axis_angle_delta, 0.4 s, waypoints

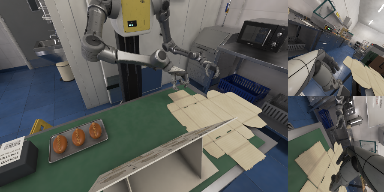R 645 31 962, 57 -2 -82, 3 100 0, 22, tips 15 24 122, 17 78 124, 7 47 80, -11 43 72. L 565 405 908, 64 -64 -42, -71 -71 0, 27, tips 15 -26 134, 25 -70 135, 6 -69 135, -11 -69 131. Base. Camera 1112 -461 1420, -70 36 -62, 47 88 -2

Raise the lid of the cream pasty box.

right gripper: 2.3; thumb: 0.0 -0.1 0.0; index: 0.0 0.0 0.0; middle: 0.0 0.0 -0.1; ring: 0.0 0.0 0.0
left position: 0.0 0.0 0.1; gripper: 1.4; thumb: 0.1 -0.6 0.0; index: 0.0 0.8 0.0; middle: 0.0 0.8 0.0; ring: 0.0 0.8 0.0
base: 0.0 0.0 0.0
